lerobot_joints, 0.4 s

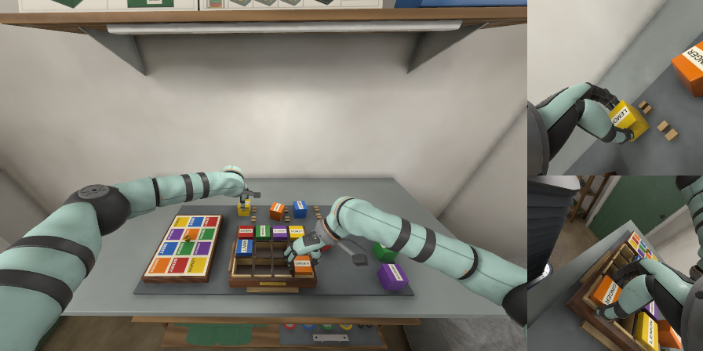R joints 59 52 -52 110 113 -76 -11, 426 -79 67, -1 1 -100, -5 100 1, 44, tips 13 8 105, 20 65 105, 6 65 105. L joints 90 39 -88 70 77 -63 83, 668 114 60, 0 0 -100, -100 -1 0, 44, tips 13 -9 105, 20 -65 106, 5 -66 106. Torso joints 235. Base. Camera 158 5 538, 83 5 -56, 6 -100 -1
{"right_j1.pos": 59.4, "right_j2.pos": 52.1, "right_j3.pos": -51.5, "right_j4.pos": 109.7, "right_j5.pos": 113.4, "right_j6.pos": -76.0, "right_j7.pos": -11.2, "right_grip.pos": 55, "right_thumb_x.pos": 13.1, "right_thumb_y.pos": 7.5, "right_thumb_z.pos": 104.7, "right_index_x.pos": 20.1, "right_index_y.pos": 64.6, "right_index_z.pos": 105.2, "right_middle_x.pos": 5.6, "right_middle_y.pos": 64.7, "right_middle_z.pos": 105.3, "left_j1.pos": 90.1, "left_j2.pos": 39.1, "left_j3.pos": -87.7, "left_j4.pos": 70.4, "left_j5.pos": 76.9, "left_j6.pos": -62.6, "left_j7.pos": 82.6, "left_grip.pos": 55, "left_thumb_x.pos": 13.0, "left_thumb_y.pos": -9.0, "left_thumb_z.pos": 104.7, "left_index_x.pos": 20.3, "left_index_y.pos": -65.2, "left_index_z.pos": 105.7, "left_middle_x.pos": 5.4, "left_middle_y.pos": -65.9, "left_middle_z.pos": 105.8, "t1.pos": 235.1, "forward.pos": 0.0, "left.pos": 0.0, "turn_left.pos": 0.0}

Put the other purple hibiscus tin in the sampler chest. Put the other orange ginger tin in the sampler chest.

{"right_j1.pos": 60.6, "right_j2.pos": 55.4, "right_j3.pos": -49.8, "right_j4.pos": 111.5, "right_j5.pos": 117.3, "right_j6.pos": -76.9, "right_j7.pos": -10.6, "right_grip.pos": 74, "right_thumb_x.pos": 13.1, "right_thumb_y.pos": 2.7, "right_thumb_z.pos": 104.7, "right_index_x.pos": 20.2, "right_index_y.pos": 74.2, "right_index_z.pos": 105.2, "right_middle_x.pos": 5.7, "right_middle_y.pos": 74.3, "right_middle_z.pos": 105.3, "left_j1.pos": 90.2, "left_j2.pos": 39.1, "left_j3.pos": -87.6, "left_j4.pos": 70.5, "left_j5.pos": 76.9, "left_j6.pos": -62.7, "left_j7.pos": 82.7, "left_grip.pos": 33, "left_thumb_x.pos": 13.8, "left_thumb_y.pos": -23.4, "left_thumb_z.pos": 102.6, "left_index_x.pos": 19.4, "left_index_y.pos": -61.1, "left_index_z.pos": 104.8, "left_middle_x.pos": 5.3, "left_middle_y.pos": -58.4, "left_middle_z.pos": 103.5, "t1.pos": 235.0, "forward.pos": -0.1, "left.pos": 0.0, "turn_left.pos": 0.0}
